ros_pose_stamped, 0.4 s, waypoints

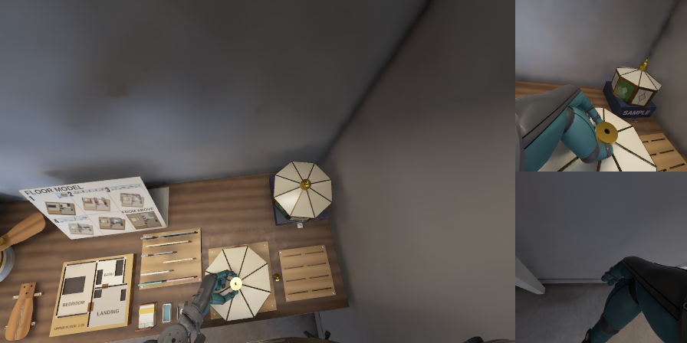R -157 -222 627, 22 31 -93, -50 -78 -38, 96, tips 15 -12 123, 21 106 124, 4 106 125, -13 107 122. L 135 81 964, -1 -75 -66, -100 -1 3, 20, tips 14 -22 124, 15 -67 125, 6 -45 62, -11 -43 56. Base. Head -7 69. Camera 216 -7 1739, 36 -4 -93, -12 -99 0
right_pose: {position: {x: -0.1569, y: -0.2220, z: 0.6268}, orientation: {x: -0.942, y: 0.276, z: -0.065, w: 0.181}}
right_gripper: {position: 0.0960}
right_thumb: {thumb_x: 0.0150, thumb_y: -0.0121, thumb_z: 0.1231}
right_index: {index_x: 0.0211, index_y: 0.1057, index_z: 0.1242}
right_middle: {middle_x: 0.0040, middle_y: 0.1064, middle_z: 0.1253}
right_ring: {ring_x: -0.0125, ring_y: 0.1067, ring_z: 0.1216}
left_pose: {position: {x: 0.1345, y: 0.0806, z: 0.9642}, orientation: {x: 0.652, y: -0.637, z: 0.283, w: 0.299}}
left_gripper: {position: 0.0196}
left_thumb: {thumb_x: 0.0137, thumb_y: -0.0216, thumb_z: 0.1242}
left_index: {index_x: 0.0148, index_y: -0.0671, index_z: 0.1252}
left_middle: {middle_x: 0.0063, middle_y: -0.0452, middle_z: 0.0625}
left_ring: {ring_x: -0.0108, ring_y: -0.0430, ring_z: 0.0560}
base: {forward: 0.0000, left: 0.0000, turn_left: 0.000}
head: {pan: -0.118, tilt: 1.200}

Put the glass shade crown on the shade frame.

right_pose: {position: {x: -0.1567, y: -0.2220, z: 0.6268}, orientation: {x: -0.942, y: 0.276, z: -0.065, w: 0.181}}
right_thumb: {thumb_x: 0.0149, thumb_y: -0.0120, thumb_z: 0.1231}
right_index: {index_x: 0.0211, index_y: 0.1056, index_z: 0.1243}
right_middle: {middle_x: 0.0039, middle_y: 0.1063, middle_z: 0.1253}
right_ring: {ring_x: -0.0126, ring_y: 0.1067, ring_z: 0.1216}
left_pose: {position: {x: 0.1337, y: 0.0810, z: 0.9542}, orientation: {x: 0.652, y: -0.636, z: 0.283, w: 0.299}}
left_gripper: {position: 0.0043}
left_thumb: {thumb_x: 0.0207, thumb_y: -0.0606, thumb_z: 0.1092}
left_index: {index_x: 0.0218, index_y: -0.0311, index_z: 0.1092}
left_middle: {middle_x: 0.0063, middle_y: -0.0453, middle_z: 0.0624}
left_ring: {ring_x: -0.0108, ring_y: -0.0431, ring_z: 0.0561}
base: {forward: 0.0000, left: 0.0001, turn_left: 0.000}
